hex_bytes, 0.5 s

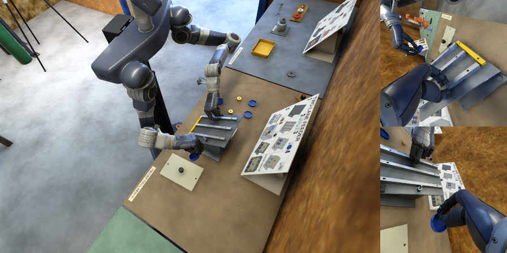R -47 826 383, 42 87 -27, 86 -30 41, 0, tips 15 40 124, 24 50 126, 7 53 125, -10 43 56, -22 41 51. L 56 891 609, 43 85 -30, 58 0 82, 8, tips 15 -35 124, 24 -58 125, 7 -57 125, -10 -43 56, -22 -42 51. Base. Camera 1008, -8 84 53, 100 10 0

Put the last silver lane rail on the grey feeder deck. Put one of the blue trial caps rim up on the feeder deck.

800800800800800800FF98008008008008008008008008008008008008008008007F88006CB8057F37DDCEA80289281180278480080B76680F80281080F7FB80080D800800800
